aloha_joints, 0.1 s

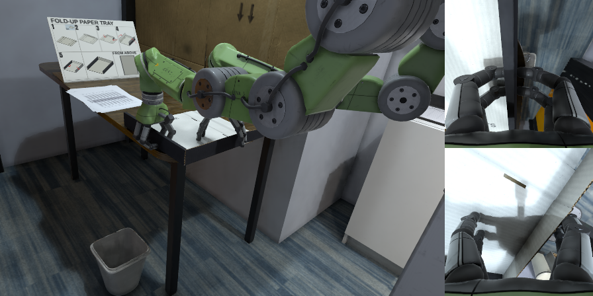R joints -17 9 60 32 48 -134 -143, 537 -62 773, -9 -6 -99, -87 -49 10, 126, tips 18 -74 147, 18 73 147, -18 74 147, -18 -74 147. L joints -5 28 39 26 40 -114 -46, 633 135 748, 0 -4 -100, -2 100 -4, 4, tips 18 3 127, 18 -17 129, -18 -17 129, -18 3 129. Torso joints 612. Base. Camera -82 590 1182, 61 -65 -44, -68 -72 12
[-0.093, 0.488, 0.679, 0.462, 0.696, -1.983, -0.798, 0.03, 0.018, 0.003, 0.127, 0.018, -0.017, 0.129, -0.018, -0.017, 0.129, -0.018, 0.003, 0.129, -0.303, 0.149, 1.047, 0.551, 0.842, -2.343, -2.489, 1.00, 0.018, -0.074, 0.147, 0.018, 0.073, 0.147, -0.018, 0.074, 0.147, -0.018, -0.074, 0.147, 0.612, 0.000, 0.000, 0.000]

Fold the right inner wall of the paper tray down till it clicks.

[-0.056, 0.481, 0.686, 0.460, 0.781, -1.976, -0.843, 0.00, 0.019, -0.009, 0.118, 0.018, 0.008, 0.112, -0.018, 0.008, 0.113, -0.018, -0.022, 0.108, -0.306, 0.218, 0.987, 0.480, 0.842, -2.361, -2.486, 0.92, 0.019, -0.071, 0.148, 0.018, 0.067, 0.149, -0.018, 0.073, 0.147, -0.018, -0.057, 0.152, 0.612, 0.000, 0.000, 0.000]
